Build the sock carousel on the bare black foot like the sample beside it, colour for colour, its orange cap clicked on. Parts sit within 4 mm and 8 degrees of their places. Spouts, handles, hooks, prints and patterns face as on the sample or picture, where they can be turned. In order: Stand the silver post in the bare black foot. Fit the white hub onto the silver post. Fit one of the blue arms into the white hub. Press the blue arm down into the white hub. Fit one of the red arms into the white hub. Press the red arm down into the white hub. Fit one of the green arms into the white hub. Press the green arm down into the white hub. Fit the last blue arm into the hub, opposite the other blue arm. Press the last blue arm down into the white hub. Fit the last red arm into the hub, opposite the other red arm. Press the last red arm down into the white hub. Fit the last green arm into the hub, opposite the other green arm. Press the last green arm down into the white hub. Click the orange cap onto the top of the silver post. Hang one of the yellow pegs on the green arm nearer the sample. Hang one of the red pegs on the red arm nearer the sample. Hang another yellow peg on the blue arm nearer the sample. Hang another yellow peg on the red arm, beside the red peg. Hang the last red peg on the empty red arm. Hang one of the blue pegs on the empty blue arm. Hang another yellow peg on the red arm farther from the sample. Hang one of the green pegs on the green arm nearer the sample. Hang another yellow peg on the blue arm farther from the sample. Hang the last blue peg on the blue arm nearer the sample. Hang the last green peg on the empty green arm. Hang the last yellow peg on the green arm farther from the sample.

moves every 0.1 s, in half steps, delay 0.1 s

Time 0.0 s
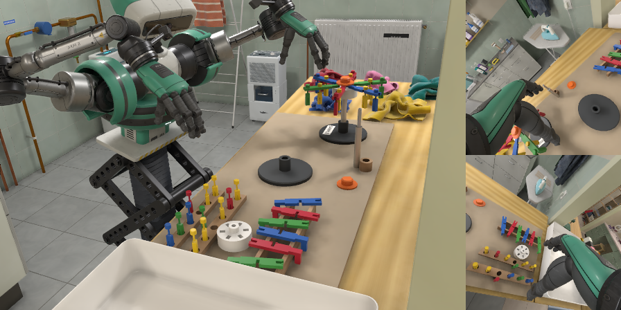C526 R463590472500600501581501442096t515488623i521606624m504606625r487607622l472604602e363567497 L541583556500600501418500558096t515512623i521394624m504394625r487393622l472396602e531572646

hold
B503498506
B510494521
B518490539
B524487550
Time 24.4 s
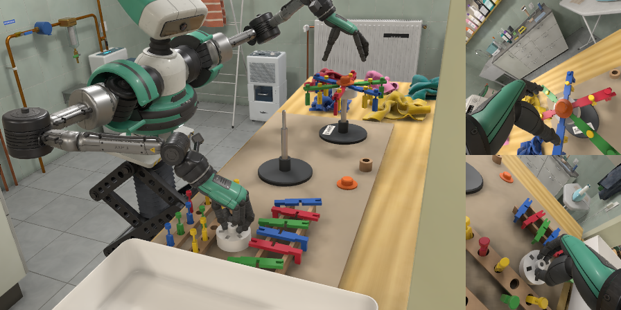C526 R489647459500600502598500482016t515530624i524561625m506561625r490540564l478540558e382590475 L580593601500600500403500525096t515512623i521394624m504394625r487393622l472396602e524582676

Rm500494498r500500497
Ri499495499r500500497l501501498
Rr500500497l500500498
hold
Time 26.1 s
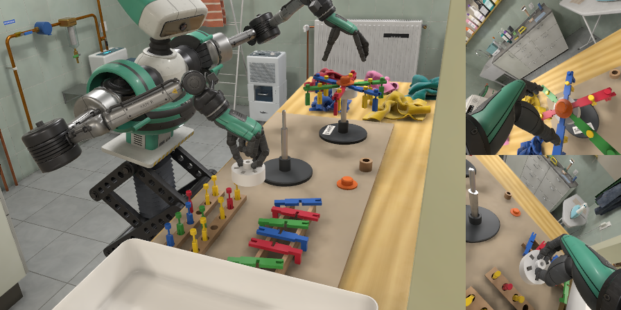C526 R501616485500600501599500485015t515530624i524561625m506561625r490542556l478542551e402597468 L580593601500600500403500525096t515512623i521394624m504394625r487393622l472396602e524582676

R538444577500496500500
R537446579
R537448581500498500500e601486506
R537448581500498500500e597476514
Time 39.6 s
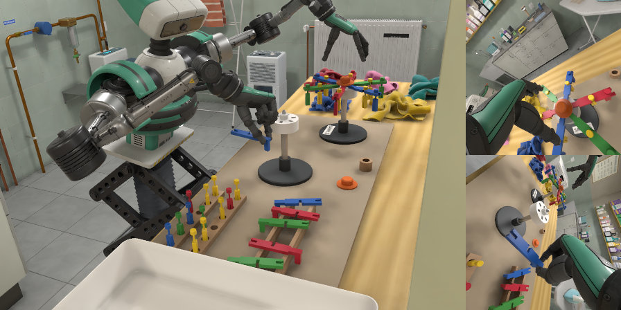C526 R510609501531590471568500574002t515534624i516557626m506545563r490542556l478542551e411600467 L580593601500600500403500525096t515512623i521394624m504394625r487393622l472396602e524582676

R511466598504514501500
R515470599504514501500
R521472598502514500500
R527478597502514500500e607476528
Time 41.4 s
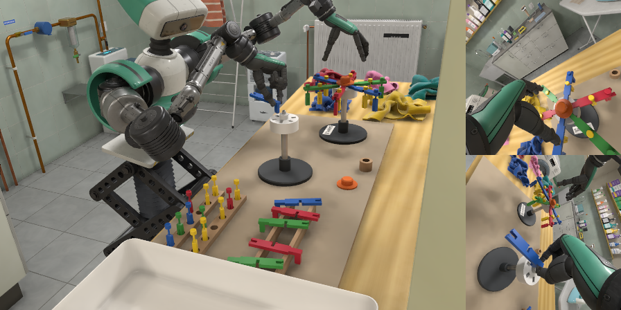C526 R521605541524592469581499559002t515534624i516557626m506545563r490542556l478542551e451596476 L580593601500600500403500525096t515512623i521394624m504394625r487393622l472396602e524582676

R502510500
R500506500
R500506500
R500506500
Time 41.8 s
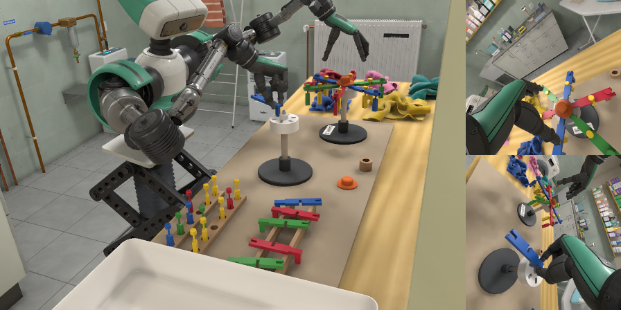C526 R521607541523593471581498558002t515534624i516557626m506545563r490542556l478542551e450597476 L580593601500600500403500525096t515512623i521394624m504394625r487393622l472396602e524582676

R500506500
R500506500
hold
hold
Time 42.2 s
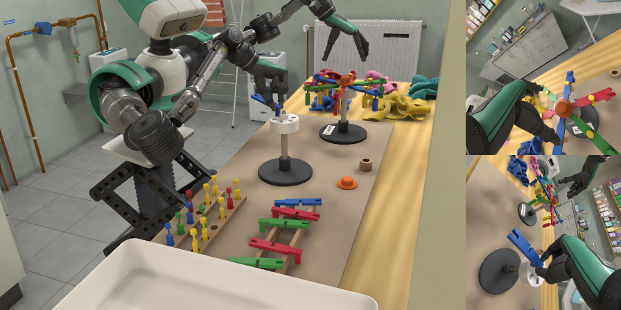C526 R521608541523593471581498558002t515534624i516557626m506545563r490542556l478542551e450598476 L580593601500600500403500525096t515512623i521394624m504394625r487393622l472396602e524582676

hold
R500502500
hold
hold
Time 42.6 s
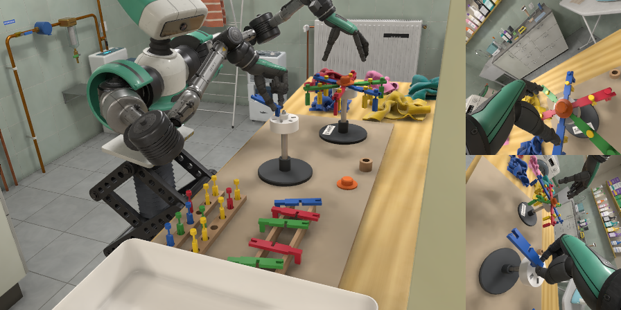C526 R521608541523593471581498558002t515534624i516557626m506545563r490542556l478542551e450598476 L580593601500600500403500525096t515512623i521394624m504394625r487393622l472396602e524582676

hold
R497504504495500497500t502519493i503482493m500500501r500501500
R494506507489500492500t504526489i505476489
R494506509486500489500
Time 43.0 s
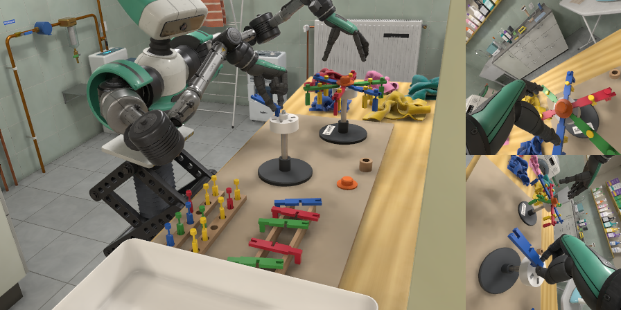C526 R521608542526591467581498558001t515535624i516557626m507545564r490543556l478542551e450598476 L580593601500600500403500525096t515512623i521394624m504394625r487393622l472396602e524582676

R494504507486500491500i505475489m500500499
R497506504491500494500
R500510500
R500514498
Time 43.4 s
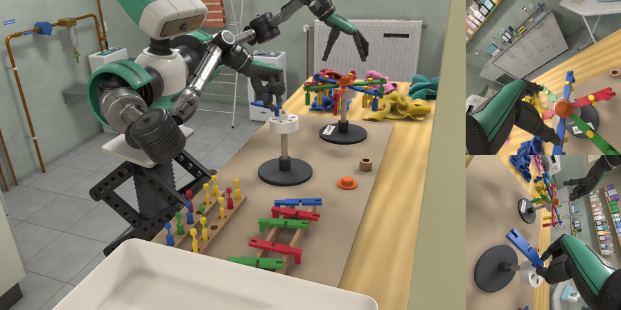C526 R520609543531587461581498559001t515536624i516558626m507545563r490543556l478542551e451597476 L580593601500600500403500525096t515512623i521394624m504394625r487393622l472396602e524582676

R500516498
R500516498
R501514496
hold
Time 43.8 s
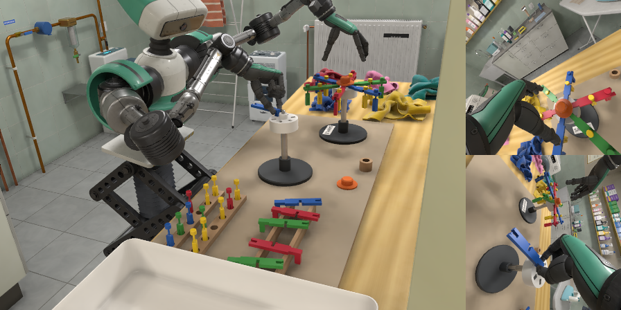C526 R520611542530587461581498558001t515536624i516558626m507545563r490543556l478542551e450599476 L580593601500600500403500525096t515512623i521394624m504394625r487393622l472396602e524582676

R502506498
hold
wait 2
R500500498t502512496i502486495
R500498498t500501500i500499500
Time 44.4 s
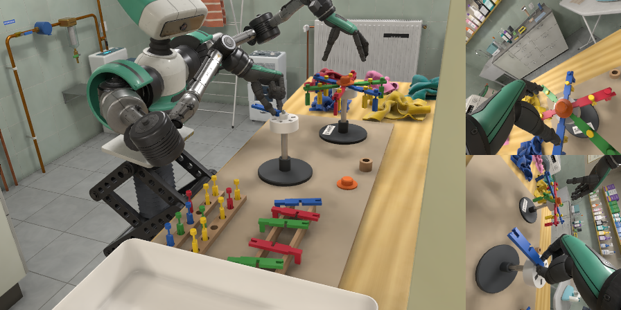C526 R520612542530587461581498558001t515536624i516558626m507545563r490543556l478542551e450599476 L580593601500600500403500525096t515512623i521394624m504394625r487393622l472396602e524582676

R500498500t500499500i500501500
R500496500t500499500i500502500
R500484500t500499499i500502499
R498472500498500500500t500498500i499502500
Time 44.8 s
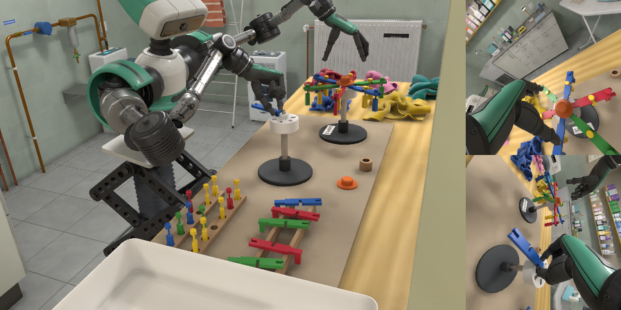C526 R521610542530587461581498559004t515533624i516561626m507545563r490543556l478542551e450598476 L580593601500600500403500525096t515512623i521394624m504394625r487393622l472396602e524582676

R495474497495500505500t500494500i499506499m500499504r500499502l501498502
R489484496492500511500t500496501i499505500r500498506l501497503
R485492493491500513500m500499508r500499505l500498505
R484498491491500513500t500499500i500501500m500500505r500499503l500499504
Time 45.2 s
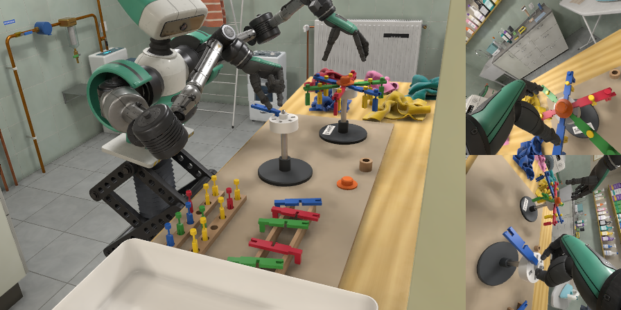C526 R518606541525587457581506559011t515529624i515566626m507544568r490541561l478539555e453594477 L580593601500600500403500525096t515512623i521394624m504394625r487393622l472396602e524582676

R487500493i500499500m500501504r500500502
R494500499m500500502r500500502l501500502
Rm499500502r500500502l501500502
Rm499500502r500500502
Rm500500502r500500502l500500502
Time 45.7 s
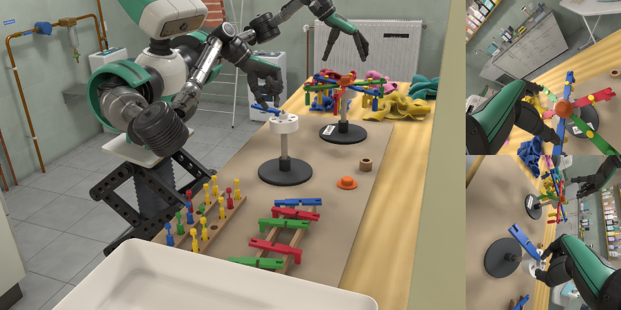C526 R517606540522586455581510558011t515528624i515566626m506544573r490541564l479539558e453594477 L580593601500600500403500525096t515512623i521394624m504394625r487393622l472396602e524582676

Rm500500502
Rr500499501
Rr500499501
hold
R500504500
R500510500e495496497
R498512500e496498499
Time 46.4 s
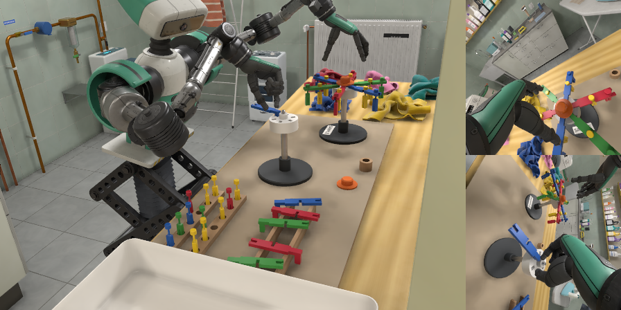C526 R517608540522586455581510558011t515528624i515566626m506543574r490540566l478539560e452593477 L580594601500600500403500525096t515512623i521394624m504394625r487393622l472396602e524582676

R498510500
R500510498
R501514496500502502500
R498518498i500501500
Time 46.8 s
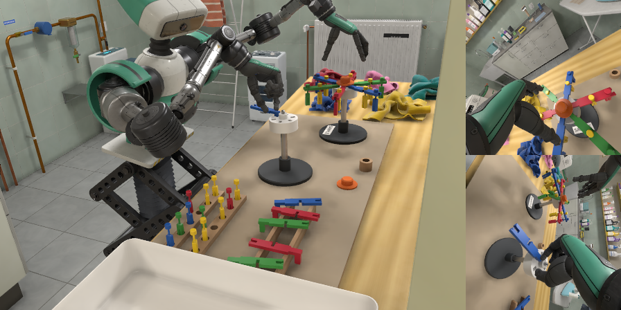C526 R517609540522586455581509558011t515528624i515564625m506543574r490540566l478539560e452594477 L580593601500600500403500525096t515512623i521394624m504394625r487393622l472396602e524582676

R498518500500500502500
R498516500
R498518500i500502500
R498520500
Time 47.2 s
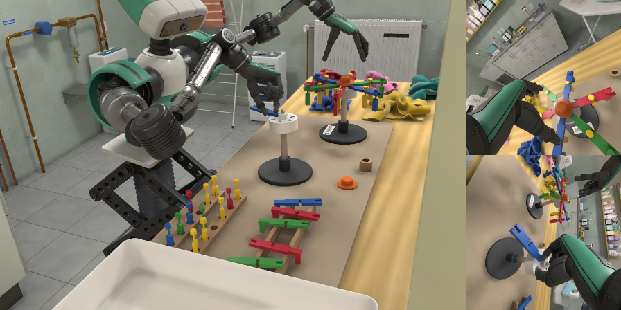C526 R516610540523586455581508558010t515528624i515564625m506544574r490540566l478539560e451595476 L580593601500600500403500525096t515512623i521394624m504394625r487393622l472396602e524582676

hold
R498518500i500503501
hold
Ri500504502
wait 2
Ri500505502
R498516500
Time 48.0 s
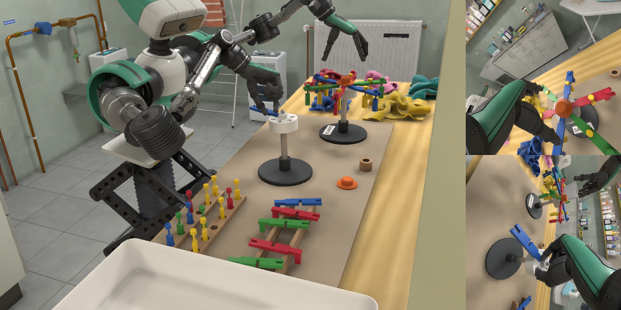C526 R516610540524586455581508558010t515528624i515564625m506544574r490540566l478539560e451595476 L580593601500600500403500525096t515512623i521394624m504394625r487393622l472396602e524582676

R498502498
R497484495i500505501
R499470494499504504500
R499464494502512502500i500499499
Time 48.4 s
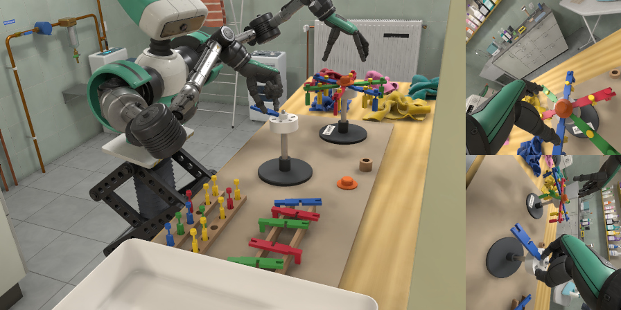C526 R516607539521586454582510557013t515528624i515569626m506544574r490540566l478539560e452593477 L581594601500600500403500525096t515512623i521394624m504394625r487393622l472396602e524582676

R502466480504522501500i500497499
R504472462506530501500
R504482448507536504500
R505492444507536504500
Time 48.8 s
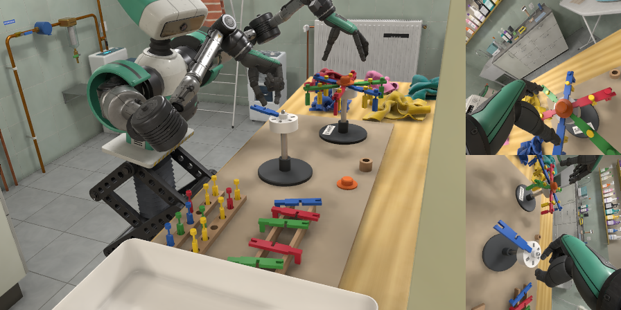C526 R516601532510589455592509539011t515528624i515566626m506544574r490540566l478539560e452590477 L580593601500600500403500525096t515512623i521394624m504394625r487393622l472396602e524582676

R505498444506536501500
R505502444506536499500
R505504444506536499500e480496490
R505506444506536499500e476488489
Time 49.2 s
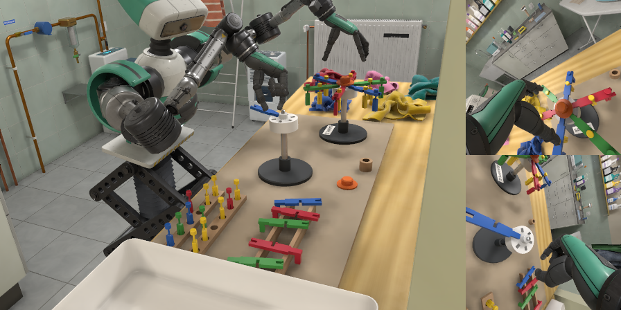C526 R517602520498591459599508513011t515528624i515566626m506544574r490540566l478539560e448590475 L580593601500600500403500525096t515512623i521394624m504394625r487393622l472396602e524582676

R503508444506536499500e474486489
R503508445506536499500e479490492
R505510446507536497500e483500493
R505510444505536497500e485504493
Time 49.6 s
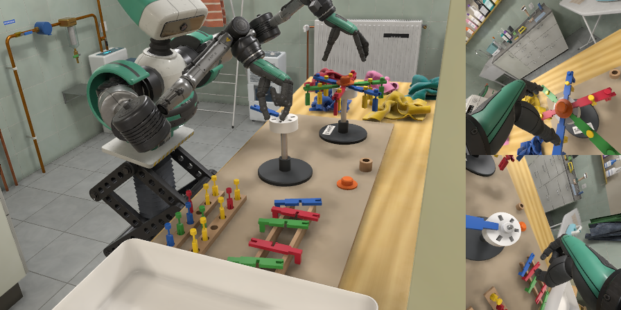C526 R518604508488593465599507486011t515528624i515566626m506544574r490540566l478539560e443588473 L580593601500600500403500525096t515512623i521394624m504394625r487393622l472396602e524582676

R503512444505534497500
R503512445505534497500
R503514445507536497500
R503514445505536495500
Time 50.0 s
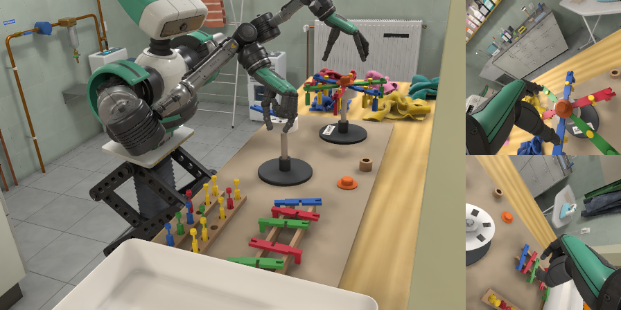C526 R518607496482595474592507461011t515528624i515566626m506544574r490540566l478539560e440590472 L580593601500600500403500525096t515512623i521394624m504394625r487393622l472396602e524582676

R503516445505536495500
R503516445505536495500
R503516445503536495500
R503516445503534495500
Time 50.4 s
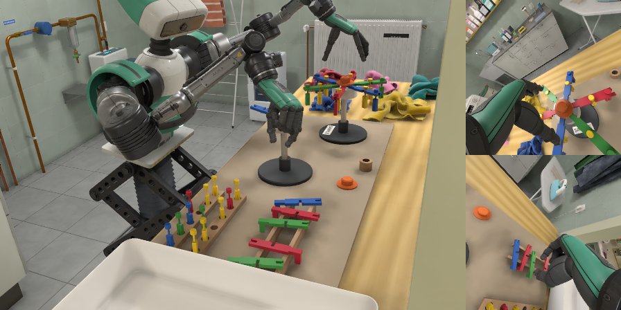C526 R519610484480596483578505438011t515528624i515566626m506544574r490540566l478539560e439592471 L580593601500600500403500525096t515512623i521394624m504394625r487393622l472396602e524582676

R502516447503534495500
R502516451503534495500
R500510469501522496500
hold
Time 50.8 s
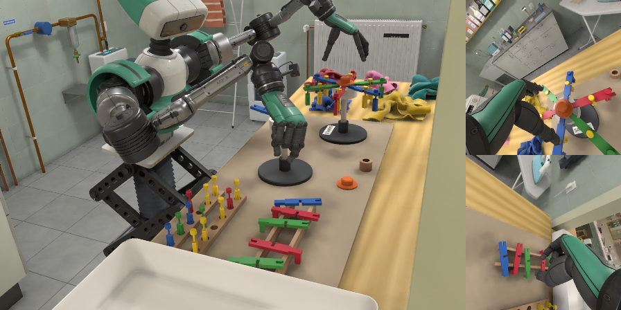C526 R519614475480597490563504422011t515528624i515566626m506544574r490540566l478539560e438594471 L580593601500600500403500525096t515512623i521394624m504394625r487393622l472396602e524582676

hold
hold
hold
R500508478501514496500e496496499
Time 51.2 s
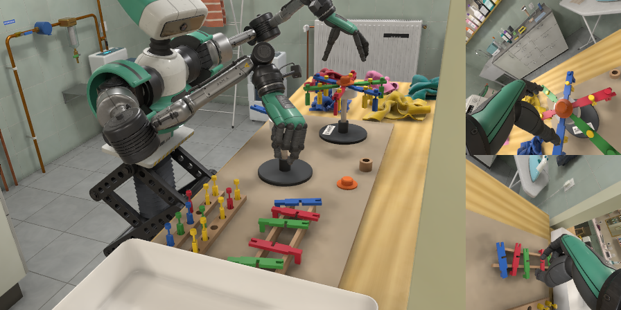C526 R519613475480597489562504422011t515528624i515566626m506544574r490540566l478539560e438594471 L580593601500600500403500525096t515512623i521394624m504394625r487393622l472396602e524582676

R503516456503530495500
R501520445504536493500
R500522447502536492500
R502522447502536492500
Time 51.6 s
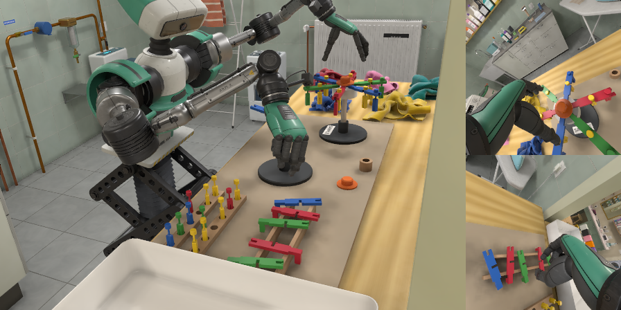C526 R520618464483599496542503409011t515528624i515566626m506544574r490540566l478539560e438594470 L580594601500600500403500525096t515512623i521394624m504394625r487393622l472396602e524582676

R502522451501536494500
R502524451499536494500
R502524451500534492500
R500526451498534491500
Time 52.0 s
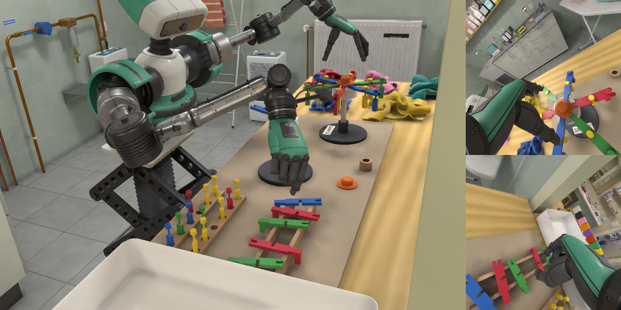C526 R521623454488599501516502401011t515528624i515566626m506544574r490540566l478539560e440597471 L580593601500600500403500525096t515512623i521394624m504394625r487393622l472396602e523582676

R500526451497536493500
R501528453497536493500
R501530455497536493500
R500534457497536493500e517504507
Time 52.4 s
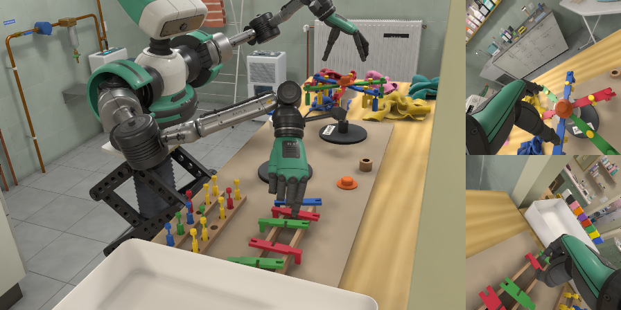C526 R521629444493600502489501401011t515528624i515566626m506544574r490540566l478539560e443599473 L580593601500600500403500525096t515512623i521394624m504394625r487393622l472396602e523582676

R500536459498536491500
R501538465495534493500
R501542474495532495500
R501540486497524495500
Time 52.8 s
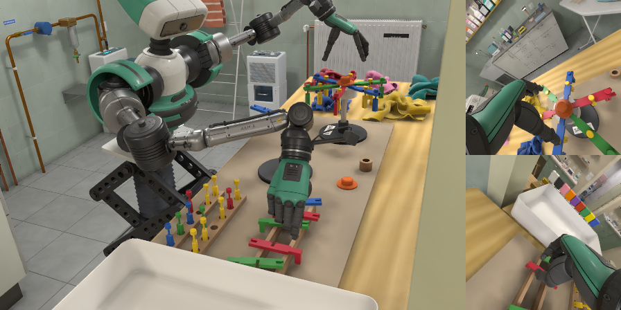C526 R521638436499600500464500407011t515528624i515566626m506544574r490540566l478539560e448601475 L580593601500600500403500525096t515512623i521394624m504394625r487393622l472396602e524582676

R499532494498514498500
R500516498498506498500
hold
hold
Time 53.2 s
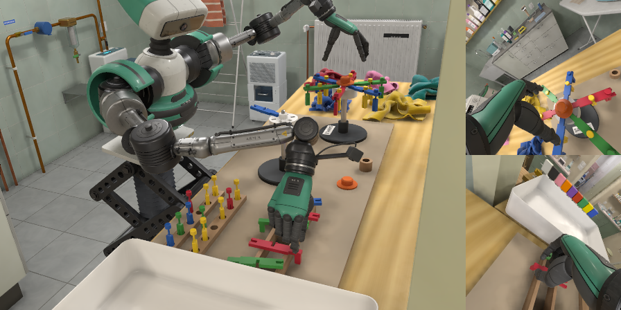C526 R522642435501600499457500410011t515528624i515566626m506544574r490540566l478539560e449603475 L580593601500600500403500525096t515512623i521394624m504394625r487393622l472396602e524582676

hold
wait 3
R500510502
R499522504
R499524504
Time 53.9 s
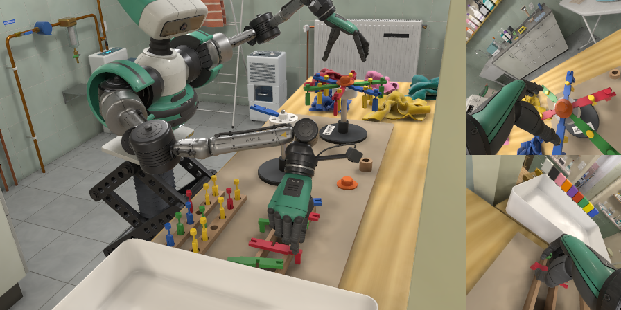C526 R522645435500600499458500409011t515528624i515566626m506544574r490540566l478539560e448604475 L580593601500600500403500525096t515512623i521394624m504394625r487393622l472396602e524582676

R500518500
R500510500
hold
hold
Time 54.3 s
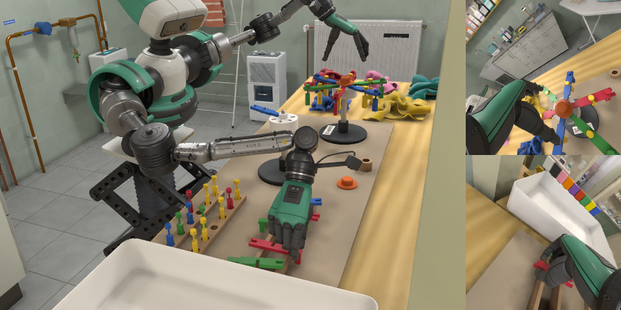C526 R522647436500600499458500409011t515528624i515566626m506544574r490540566l478539560e448605476 L580593601500600500403500525096t515512623i521394624m504394625r487393622l472396602e524582676

hold
Rt500504500i500495500
hold
Rt500504500i500494500
Rt500504500i500494500
Ri501494500
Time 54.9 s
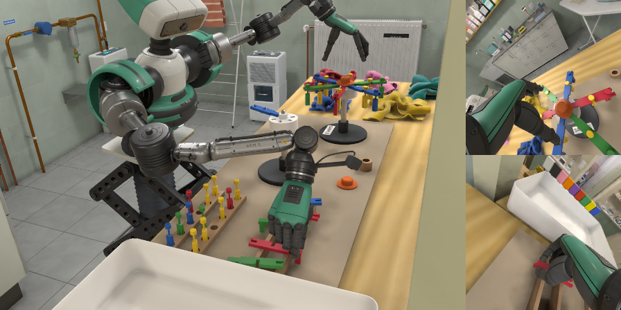C526 R522647435500600499458500409004t515532624i515560626m506544574r490540566l478539560e448605476 L580593601500600500403500525096t515512623i521394624m504394625r487393622l472396602e524582676

Rt501500500i500498499
Rt501504499i501494498m500500499r500500499l501500499
Rt501509497i501491497m500500497r500500497l501500497
Rt501512496i502489496
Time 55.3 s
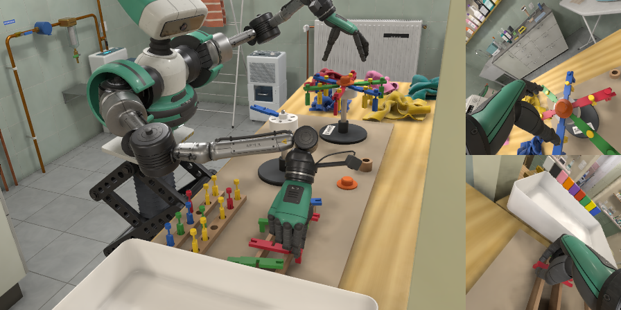C526 R522647435500600499458500409003t515532624i516557626m506544574r490540565l479539559e448605476 L580593601500600500403500525096t515512623i521394624m504394625r487393622l472396602e524582676

Rm500500497r500500497l501500497
Rt501512497i502489496m500500497r500500497l501501497
Rm500500497
Rm500500497r500500497l500500498
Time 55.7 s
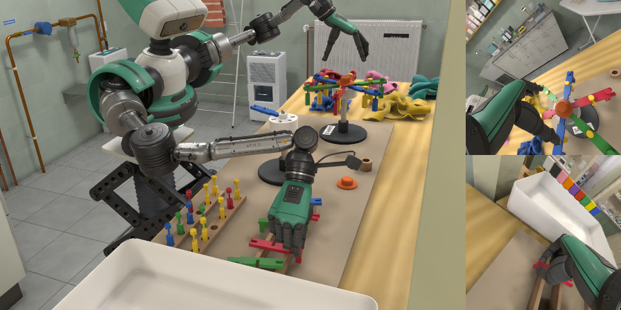C526 R522647435500600499458500409002t515533624i516557625m506544570r490540561l479539555e448605476 L580593601500600500403500525096t515512623i521394624m504394625r487393622l472396602e524582676

Rm500500497l500500498
Rm500500497r500501497l500500498
R500490500
R498474500m500500497r500501498l500501499
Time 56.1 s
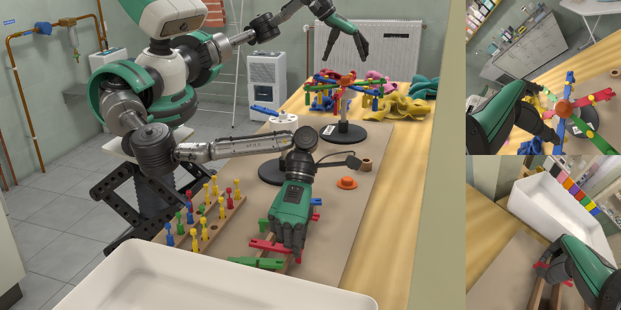C526 R522647435500600499458500409002t515533624i516557625m506544566r490540558l479540553e448605476 L580593601500600500403500525096t515512623i521394624m504394625r487393622l472396602e524582676

R499458504500496500500
R498448510500492502500
R499444524500482502500m500501498r500501499l500501499
R499444547502472502500e476478487
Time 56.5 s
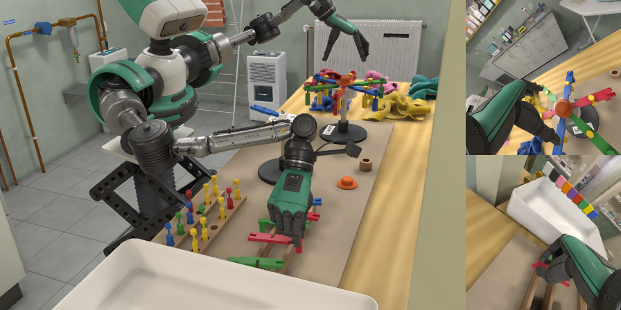C526 R522638437500600499462499408002t515534624i516557625m506544564r490541557l478540552e447601474 L580593601500600500403500525096t515512623i521394624m504394625r487393622l472396602e524582676

R499446563502466502500e474480487
R500450571500464502500r499501499l500501500e478486489
R501454576500462502500e484486491
R501458578499462504500
